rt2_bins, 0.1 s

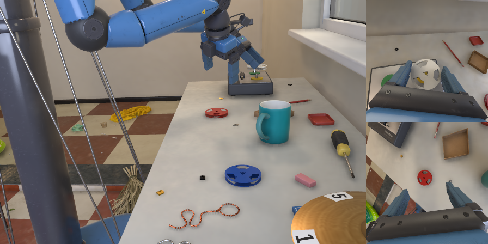R 442 40 157, 8 42 -90, 61 -74 -29, 94. L 623 351 118, 64 -32 -70, -45 -89 0, 75. Base. Camera 327 -923 355, -1 94 -34, 100 -2 -7

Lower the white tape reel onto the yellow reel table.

0 128 128 128 128 128 128 0 128 128 125 128 128 128 62 128 128 128
